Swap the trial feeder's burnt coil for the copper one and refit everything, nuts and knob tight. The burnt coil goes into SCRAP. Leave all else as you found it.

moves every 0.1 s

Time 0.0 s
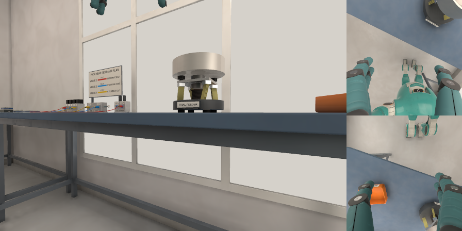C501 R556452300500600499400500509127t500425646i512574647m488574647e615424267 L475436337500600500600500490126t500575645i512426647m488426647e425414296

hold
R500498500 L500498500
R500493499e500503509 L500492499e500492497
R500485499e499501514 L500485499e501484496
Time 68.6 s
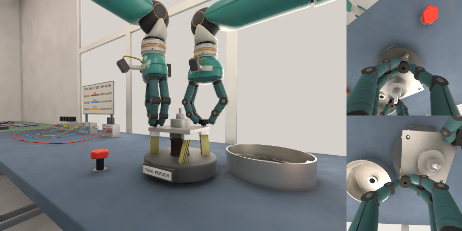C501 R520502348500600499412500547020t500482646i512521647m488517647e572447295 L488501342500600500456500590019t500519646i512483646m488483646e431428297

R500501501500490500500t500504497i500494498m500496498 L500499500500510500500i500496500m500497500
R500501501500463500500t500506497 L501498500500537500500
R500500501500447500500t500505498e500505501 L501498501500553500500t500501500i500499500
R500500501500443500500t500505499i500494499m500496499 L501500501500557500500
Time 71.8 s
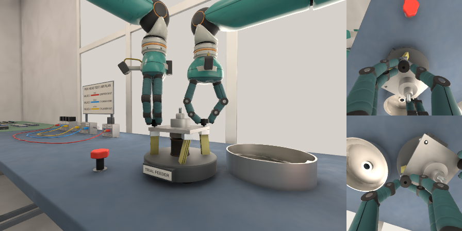C501 R520502349500600500400500493017t500484645i512520646m488515646e572448295 L488500342500600500510500599024t500521646i512480646m488480646e430430298

R500500500500442500500t500508497i500491498m500494498e499504502 L501500500500558500500t500501500i500499500m500499500
R500500500500441499500t500509496i500491497 L501500500500559500500
R501500500500441499500t500510496i500490497m500493498 L501500499500559500500e497507503
R501500500500442500500t500511495i500489496m500492497 L501500499501558500500
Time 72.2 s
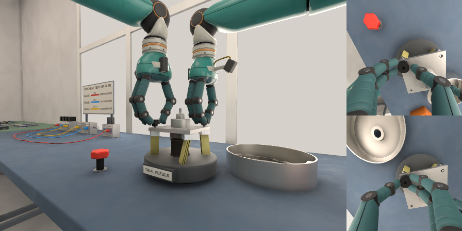C501 R519502349500600500440500420016t500484645i512519646m488515646e571451296 L489501342500600500582500557026t500522646i512479646m488479646e428435300

R501500500500442500500t500511496 L501500499501558500500
R502500500500442499500e501503500 L500501499500558500500
R502500500501442499500t500505498i500495499m500496499 L500500499500558500500t500495500i500504500m500505500
R502500501501442500500t500500499i500500501m500500501e502501500 L500502499500558500500e497507502
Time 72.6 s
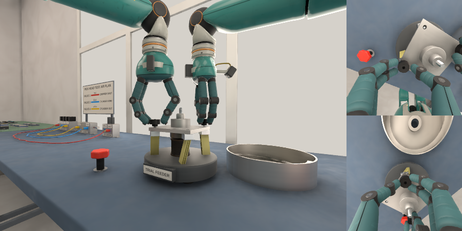C501 R519502349501600500511500401016t500484645i512519646m488514646e571452297 L489501341500600500599500486025t500522646i512480646m488479646e426439302

R503500501500454500500t500499500i500502500m500502500 L501502499501546500500t500495500
R503500501500477499500t500497500i500503500m500503500 L501501500500523500500t500496500i500504500m500504500
Rt500497500i500503499m500503499 L500501500t500497499i500502500m500502500
Ri500501500 Lt500492497i500505498m500505498
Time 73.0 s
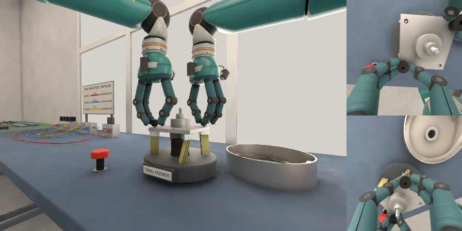C501 R519502349501600500551500414023t500481645i512522646m488518646e571452297 L489501341500600500585500447018t500518646i512482647m488483647e426440302

Lt500488495i500508497m500509497
R501500501500513500500 L500500501500487500500t500488495i500509497
R501499501500536500500 L501500501500464500500t500491497i500507498m500507498
R501498501500553501500e500495499 L501500501500447500500i500506498
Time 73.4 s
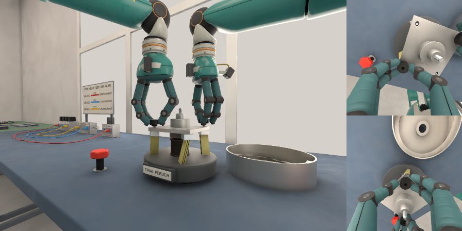C501 R519502349501600500519500402024t500480645i512521647m488520646e571452297 L489501341500600500598500478016t500516645i512483646m488484646e426440302

R500498500500558501500 L500500501500442500500
R501499500500559500500 L500500501500441500500e504489496
R501500500500560500500 L500500501500441500500
R501500500500560500500m500498500e500495499 L499500501500440500500
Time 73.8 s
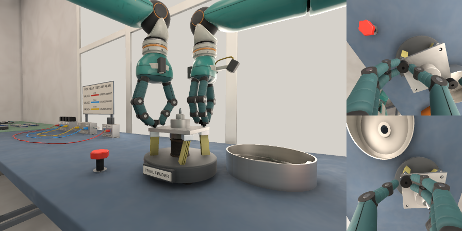C501 R520502349500600500437500423024t500480645i512521647m488520646e571451296 L489501342500600500580500560016t500517645i512483646m488484646e427436301

R501500499500559500500 L499500501499440500500
R501500499500559500500e500494498 L499500501499441500500e505489495
R500500500500559500500 L499500500500441500500t500490496
R500500499500560500500t500503501m500495500 L499500500500441500500t500495498i500503499m500503499
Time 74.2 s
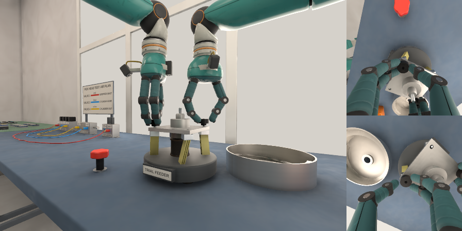C501 R520501349500600500400500499024t500480645i512521647m488519646e571448295 L488501342500600500505500600016t500517645i512484646m488484646e429431299

R500502499500560500500e501495499 L499500499500441500500t500501500i500501500m500501500
R500502499500545501500t500504500 L499500499500455500500t500502500i500498500m500498500
Rt500501499i500497499m500499499 L499499499t500503500i500497500m500497500
R500501500500490500500t500504498i500494499m500497499 L500499500500509500500t500503500i500496500m500496500
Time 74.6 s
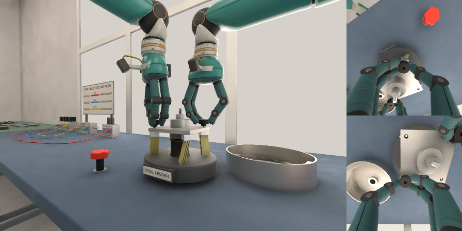C501 R520502348500600500411500546019t500482645i512521646m488516646e572447295 L488501342500600500457500591021t500520646i512482646m488482646e430428297

R499500501500463499500t500505498i500494498m500496498 L501498501500537500500
R499500501500447500500t500506498i500494498m500495498e498503501 L501499501500553500500i500499500e496509504
R500500500500442500500t500506497i500493498 L501499500500558500500t500501500
R501499500500442500500 L501499499500558500500i500499500m500499500
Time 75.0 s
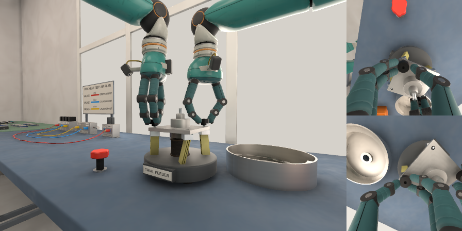C501 R520502349500600500404500472017t500484644i512520646m488515646e572449295 L489500342500600500532500595025t500522646i512480646m488480647e429432299

R501500500500441499500t500507497i500492498m500495498e499505502 L501500499500558500500
R500500500500441499500t500508498i500491498m500493498 L500501499501558500500e497508504
R501499500500442499500t500509497i500490497m500492498 L501500499501558500500
R501499500500442500500t500510497 L501498499500559500500
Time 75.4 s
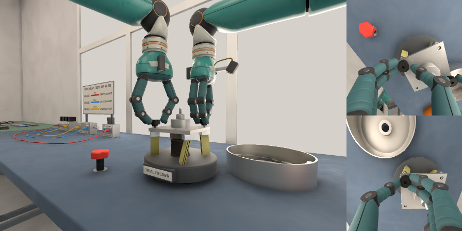C501 R519502349501600500459500409016t500484645i512519646m488514646e571451296 L489500341500600500592500538026t500522646i512479646m488479647e427436300

R502500500500442500500t500510496e500503502 L500501499500559500500
R502500501500441499500t500505498i500495498m500496498 L500501499501558500500t500494500i500504501m500505500e497506502
R502500501501441499500t500499500i500500501m500500499 L500502499500558500500
R503500501501456500500t500498500i500502500m500502500 L501501500500545500500i500504500m500505500
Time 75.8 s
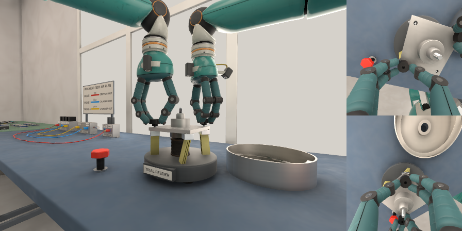C501 R518502349501600500541500409018t500483645i512520647m488515646e571452297 L489500341500600500590500457019t500518646i512481647m488482647e426439302

R503500501t500497500i500503500m500503500 Lt500498499i500501499m500501499
R503499502500510500500 L500501500500490500500t500494497i500504498m500503498
R503498502500537500500t500498500i500501500e499494499 L500501501500463500500t500490495i500507497m500507497
R502498501500553500500i500499500 L500500501500447500500t500487495i500509497m500510497
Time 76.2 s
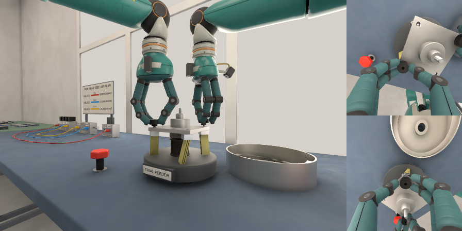C501 R519501349501600500516500401024t500481645i512522646m488520646e571452296 L489501341500600500598500481016t500516645i512483646m488483646e426440302

R501499500500558500500 L500500501500442500500t500492498i500505499m500506499
R500500500500559500500e499496499 L500500501500441500500t500493498e504490496
R500500500500558500500m500497499 L499500501499442500500
R501499500500558500500m500497499 L499500501499442500500
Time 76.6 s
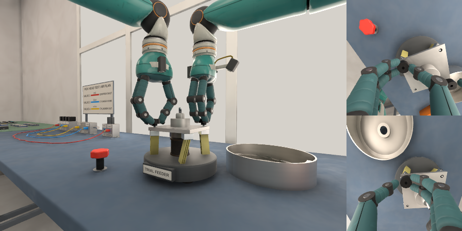C501 R520501349501600500444500417024t500480645i512521646m488520646e571450296 L489501342500600500585500553016t500517645i512483646m488484646e427435301

R501500500500558500500m500497499e501495498 L499500501500441500500t500491496i500505498e505489496
R501500500500559500500 L499500500500441500500t500490496i500506498m500506498
R500500499500559500500m500497499 L499500500500442500500t500492497i500505498m500505498
R500501499500558501500t500503501m500501501e502495499 L499500500499442500500t500496498i500502499m500503499
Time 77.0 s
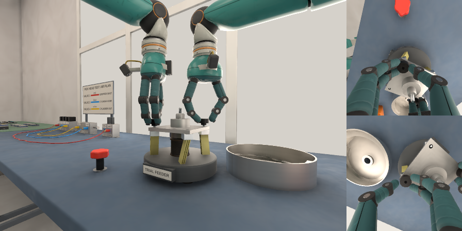C501 R520501349501600499400501499023t500480645i512521647m488518646e571449296 L488501342500600500504500600016t500516645i512483646m488484646e429431299

R500502499500558501500m500502501 L499500499500442500500t500500501i500500501m500500501
R500501499500545500500t500504501 L499500499500455500500t500502500i500498500m500498500e505489495
Rt500501500i500498500m500499500 Lt500503500i500497500m500497500
R499500500500490500500t500506497i500493498m500493498 L500499500500510500500t500503500i500496500m500496500
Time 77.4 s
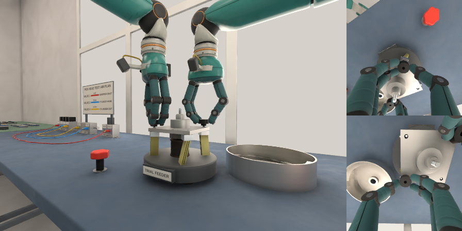C501 R520502348500600499412500548021t500483646i512521647m488520647e572447295 L488501342500600500455500589020t500519646i512482646m488482646e431428297

R500501500500463500500t500508496i500491498m500491498e500502501 L501499500500537500500t500502500m500497500
R500500501500447500500t500505498i500495499m500495499 L501498500500553500500t500501500i500499500
R500500501500442500500t500505498i500494498 L500499500500558500500t500501500
R500500501500441500500t500506498i500493498m500496499e500505501 L501499500500558500500
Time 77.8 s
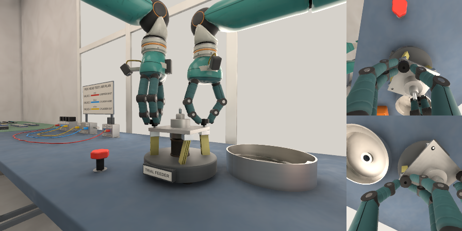C501 R520502349500600500402500482017t500484645i512520647m488516646e572449296 L488500342500600499521500598024t500521646i512479646m488480647e429432299

R500500501500442499500t500507497i500491497m500495498 L501500500501558500500t500501500
R501500501500442499500t500508497m500494498 L501500499501558500500
R501500500500442500500t500509496i500490497e501503501 L501501499500559500500t500501500i500499500e498509504
R501500500500441500500t500510496i500489497m500492498 L501500499500559500500
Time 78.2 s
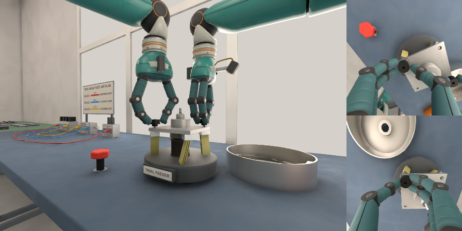C501 R519502349500600500449500414016t500484645i512519646m488515646e571451296 L489500342500600500588500548025t500522646i512479646m488479647e427436301

R501499500500441500500m500492497 L501500499500558500500m500499500
R501497500501442499500e501502500 L500500499501558500500t500494500i500504500m500505500e496507502
R501497501501442500500 L500502499501559500500
R502497501500454500500 L500502499500546500500
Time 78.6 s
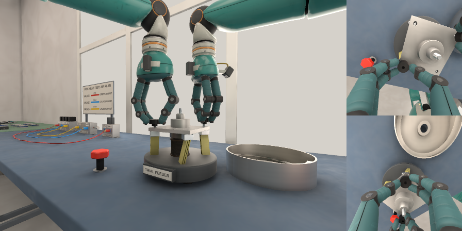C501 R519501349500600501532500405016t500484645i512519647m488515646e571452297 L489500341500600500593500465020t500519646i512481646m488482647e426440302

R501499501500477500500 L500502500500523500500t500497500i500505500m500504500
R501500501 L500501501500506500500t500495498i500503499m500502499
Lt500491496i500506498m500505498
R500500500500500500500 Lt500489495i500506497m500507497
Lt500491496m500506498
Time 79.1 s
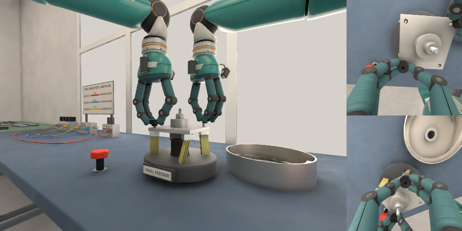C501 R519501349500600501550500414016t500484645i512519647m488515645e572453297 L489501341500600500584500446016t500517645i512483646m488484646e425441302

L500500500t500491497i500506498m500506498
R500499500 L500500500500496500500t500489496i500508498m500508498
R500494499e500492498 L500500501500476500500t500491497i500506498m500506498
R501488495e503490497 L500500501500454500500
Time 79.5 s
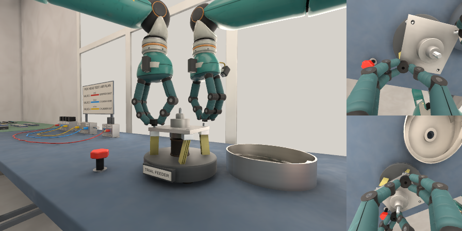C501 R519500349500600500550500414016t500484645i512519647m488515645e571452296 L489501341500600500591500459015t500516645i512483646m488484646e425440302

R505488481e518492494 L500500501500443500500t500490496i500506498m500507498
R510493467e531494491 L500500501500441500500t500489496e504489496
R513501455e540496488 L500500501500441500500i500507498
R515508449500500500500e541500486 L499500501499441500500t500487495i500508497m500508497
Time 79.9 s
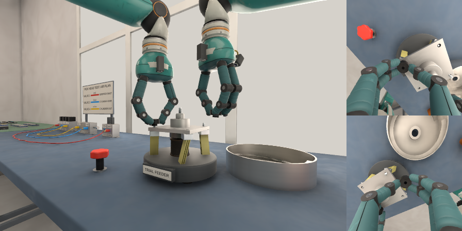C501 R524497333500600501550501414016t500484645i512519647m488515645e583449293 L489501342500600500586500551015t500516645i512483646m488484646e427436301

R515523448e541507485 L499500501499441500500m500509497
R514537450e536512486 L499500501500441500500
R512548456 L499499500500441500500
R510551464i500489496 L498498500500441500500
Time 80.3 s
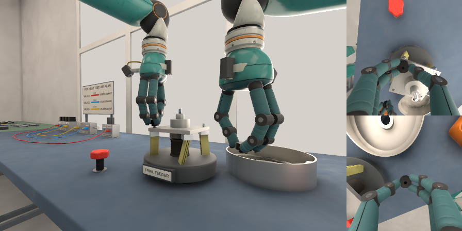C501 R530514313500600501550501414016t500484645i512519647m488515645e599454287 L488501342500600500516500599015t500516645i512483646m488485646e429432299

R506549477 L498497499500440500500e505486493
R503541490 L499497499500444500500
R500528498 L499498499499465500500
R499517500t500507497i500492497m500495498 L499499500499487500500
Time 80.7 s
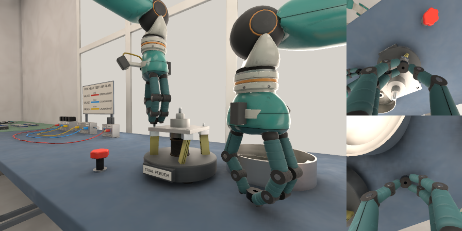C501 R531529309500600500550500414016t500484645i512518646m488515645e602462287 L488500342500600500454500589015t500516645i512483646m488485646e430428297

R500508500t500502499i500497499m500498499 L500500500500498500500
R500503500t500499500i500501500m500501500 L500500499t500489496i500507498m500507498
Rt500498500i500503500m500503500
Rt500498500i500504500m500504500 Lm500508497
